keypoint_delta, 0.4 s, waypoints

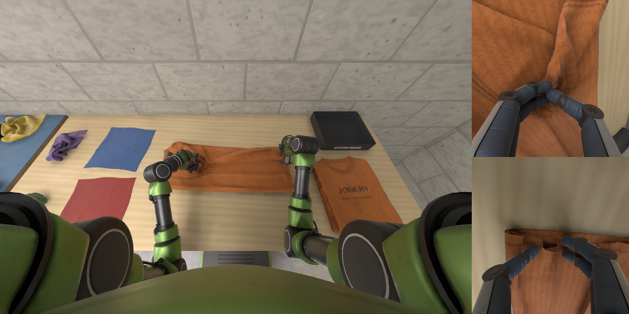R 245 698 430, 0 100 5, 21 5 -98, 35, tips 0 -27 146, 12 26 147, -12 26 147. L -201 682 389, 21 90 37, 45 -43 78, 0, tips 0 3 140, 12 -6 144, -12 -7 144. Base. Head 0 58. Camera 721, 0 85 53, 100 0 0

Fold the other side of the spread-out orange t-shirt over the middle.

R500500500503500488497499512t500510497i500492498m500493498 L500500500t500487493i500512494m500513494
